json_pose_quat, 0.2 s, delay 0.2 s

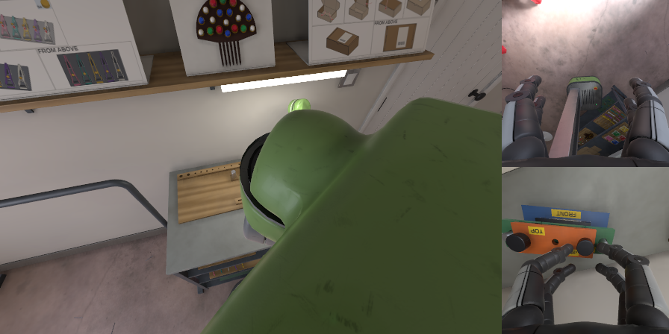R 228 -758 955, 0 0 -100, 87 49 0, 34, tips 18 -25 147, 18 25 147, -18 24 146, -18 -24 146. L 47 569 1059, 0 0 -100, 100 -9 0, 126, tips 18 74 147, 18 -74 147, -18 -74 147, -18 74 147. Base. Head -60 52. Camera 68 -67 1666, 31 -54 -78, -87 -50 0
{"right": {"position": [0.228, -0.758, 0.955], "rotation": [0.001, -0.503, -0.864, 0.000], "gripper": 0.034, "thumb": [0.018, -0.025, 0.147], "index": [0.018, 0.025, 0.147], "middle": [-0.018, 0.024, 0.146], "ring": [-0.018, -0.024, 0.146]}, "left": {"position": [0.047, 0.569, 1.059], "rotation": [0.000, 0.739, 0.674, -0.003], "gripper": 0.126, "thumb": [0.018, 0.074, 0.147], "index": [0.018, -0.074, 0.147], "middle": [-0.018, -0.074, 0.147], "ring": [-0.018, 0.074, 0.147]}, "base": [0.000, 0.000, 0.000], "head": [-1.049, 0.901]}

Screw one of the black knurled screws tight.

{"right": {"position": [0.237, -0.744, 0.954], "rotation": [0.002, -0.042, -0.999, 0.000], "thumb": [0.018, -0.026, 0.147], "middle": [-0.018, 0.023, 0.147]}, "base": [0.000, 0.000, -0.001], "head": [-1.051, 0.901]}
